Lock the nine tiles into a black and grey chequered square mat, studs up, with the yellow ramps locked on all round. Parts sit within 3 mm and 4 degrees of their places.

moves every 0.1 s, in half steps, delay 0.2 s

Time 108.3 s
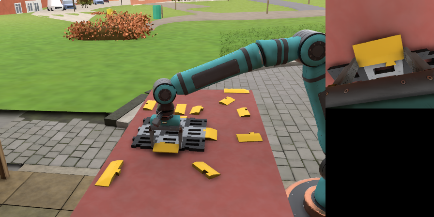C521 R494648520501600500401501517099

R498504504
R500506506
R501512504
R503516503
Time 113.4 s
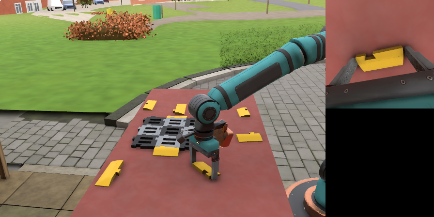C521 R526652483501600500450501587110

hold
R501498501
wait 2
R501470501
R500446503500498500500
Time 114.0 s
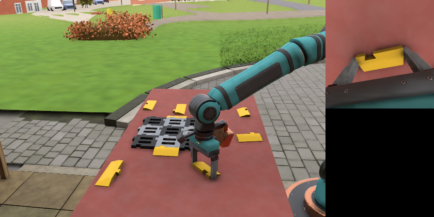C521 R526652482500600499450501587099

R490436518501488501500
R475446535501474501500
R452460563500452500500
R435468588500434500500
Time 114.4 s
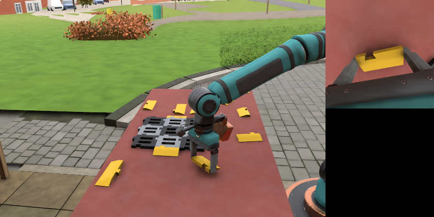C521 R524644484500600500445500584099

R420472607500416500500
R410474620501406501500
R405480627501402501500
R403486630501398501500
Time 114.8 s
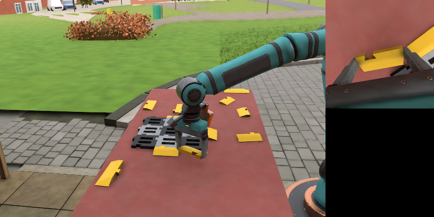C521 R512639500501600499416501554099

R403490630501398501500
R404494631501396501500
R403498630501394501500
R404502631500394503500
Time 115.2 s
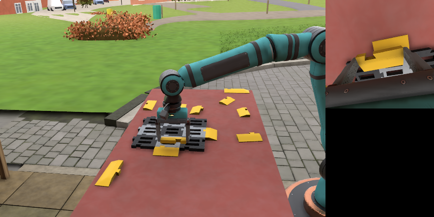C521 R497638520501600500400501501099

R403508630500394503500
R403512630500392503500
R403518630501392501500
R404522628501392501500
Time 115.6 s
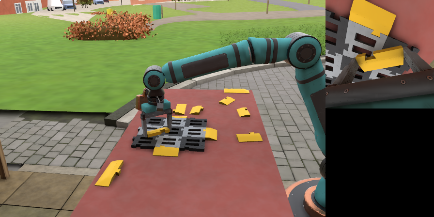C521 R481639541501600500417500445099

R410526620500398500500
R420528607500410500500
R437528585500428500500
R456524561501448501500
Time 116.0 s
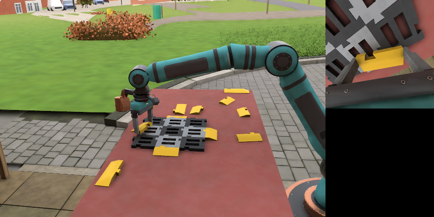C521 R466643560501600500460500408099

R477516536500470503500
R490506518
hold
R499498501500498500500
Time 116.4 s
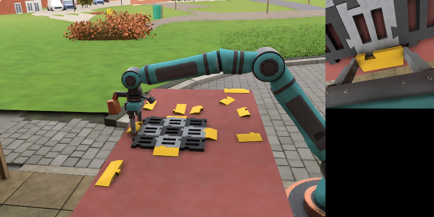C521 R461647568500600500481500402099

R500498500
hold
R501498499
R500500497
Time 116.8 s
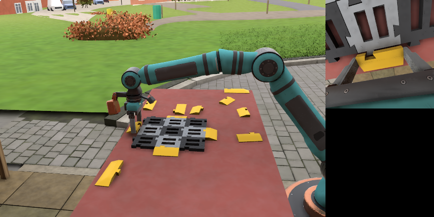C521 R460647568500600500483500402099

R499502499
R499506499
R503506500
R506506503
R506506503
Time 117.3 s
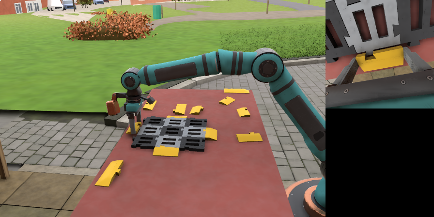C521 R460648568500600500483500402099

R504512502
R503514500
R503518500
R503516500
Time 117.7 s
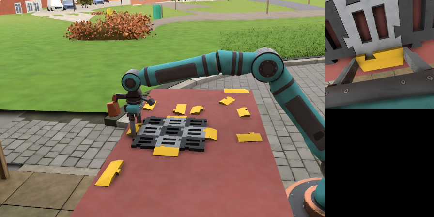C521 R460649568500600500483500402099

R503508500
R501500499
hold
hold
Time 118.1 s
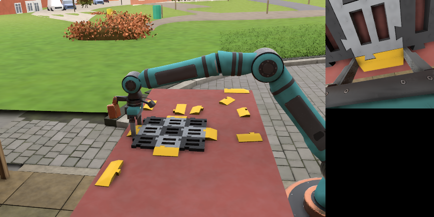C521 R460652568500600500483500402099

R503500500500500500511
hold
hold
hold
R501492501
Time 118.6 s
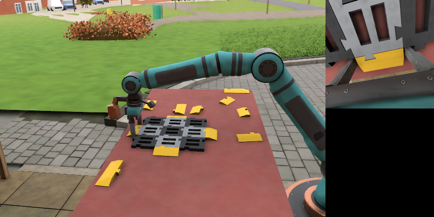C521 R460652568500600501483501402110

R501470501
R501446504500500500487
R505438520500510500500
R509446544500520500474
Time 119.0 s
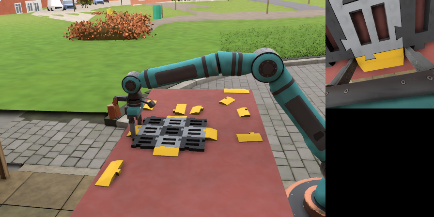C521 R460650568500600500483501402110

R514458581500538500500
R517466611500552500461
R521470638500566500500
R525476650500572500473
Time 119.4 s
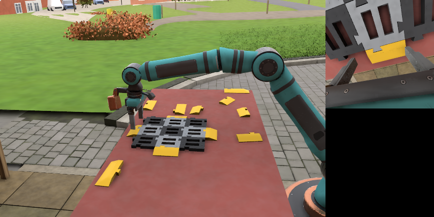C521 R462642576500600501470501405096

R525482659500576500500
R526486660500576500500
R525492662500578500500
R525498662501576501500
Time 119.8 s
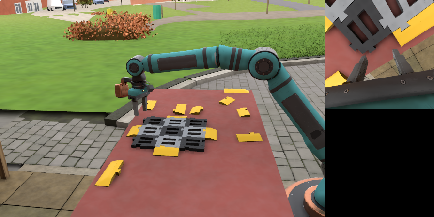C521 R465639599500600500435500424058

R526504663503576500500
R528508662501576499500
R526516660501576499500
R525522659500576500500
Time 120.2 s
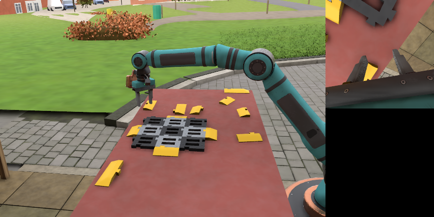C521 R469639625500600500410500457058

R524526646501570499500
R521528632503562500500
R518530602503548500500
R513526574503534500500
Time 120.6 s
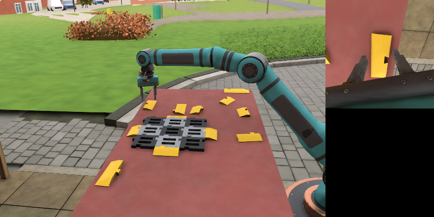C521 R473642648500600499400500493058

R509518541500520500500
R505508520
hold
hold
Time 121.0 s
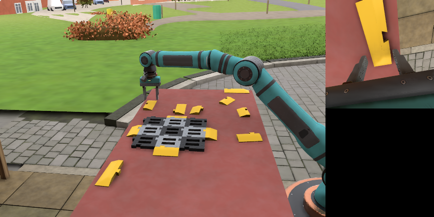C521 R475647662500600500401500516058

hold
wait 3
R500496494
R499496493
hold
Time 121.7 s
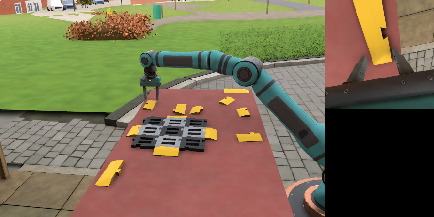C521 R475647663500600499401500517058

hold
hold
R501508499
R503518500
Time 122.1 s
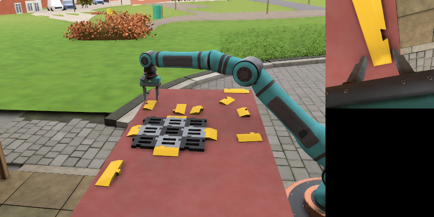C521 R475647662500600499401500517058

R503526500
R501528499
R501522499
hold
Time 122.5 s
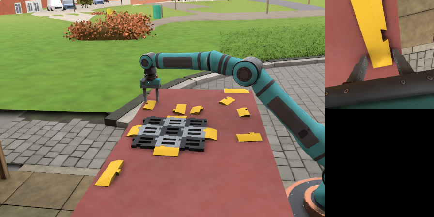C521 R475651663500600499401500517058

hold
hold
hold
R501500499500502500480
hold
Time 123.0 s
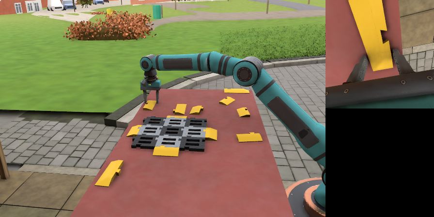C521 R475653663500600500401500517058

hold
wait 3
R502472496
R500448494501498499500
R499436482500486500500
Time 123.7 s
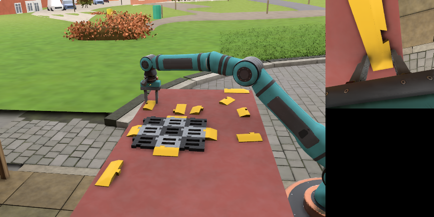C521 R475653663500600500402500518049

R498440463500470500500
R496454438500448500500
R492462416500430500500
R489468397500414500500
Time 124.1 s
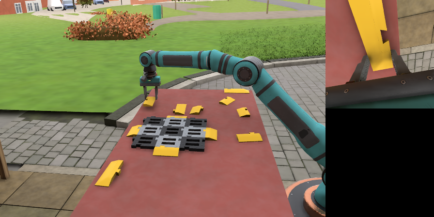C521 R475644660500600500400500508049

R487478385500404500500
R487486379499398501500
R487496377499396501500
R487506377499394501500
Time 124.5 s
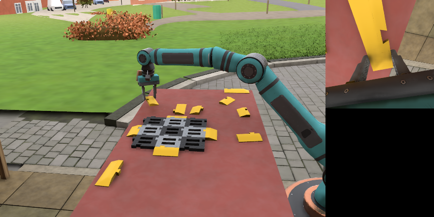C521 R473640646501600500405501469049

R488514378499396501500
R487522385499402501500
R491528398500412500500
R492532419500430500500
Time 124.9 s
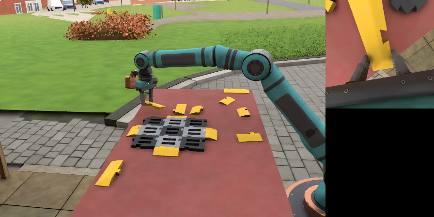C521 R470642625500600500444500417049

R494530442500450500500
R498518466
R500510483499486501500
hold
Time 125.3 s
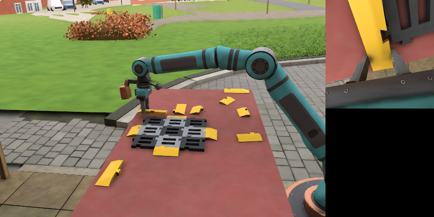C521 R468647612500600501479501402049

hold
hold
hold
hold
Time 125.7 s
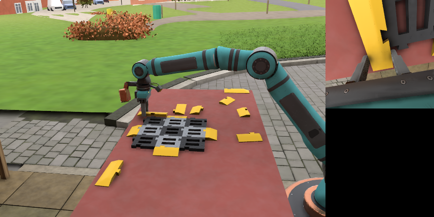C521 R468648611499600500483500402049

hold
R501496501500500497500
hold
hold
R503496500500500500500
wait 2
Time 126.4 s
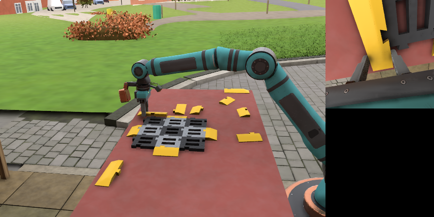C521 R468648611501600500483500402049

R501498499
R500498500500500503500
R499498501501500507500
R499500501
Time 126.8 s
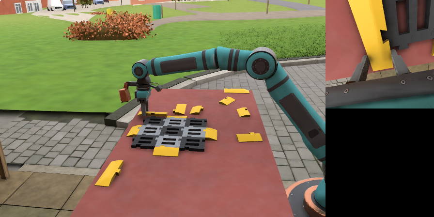C521 R468648611500600500483500402049

R500502500
R501506499
R504504496501500501500
R506508494500500500500
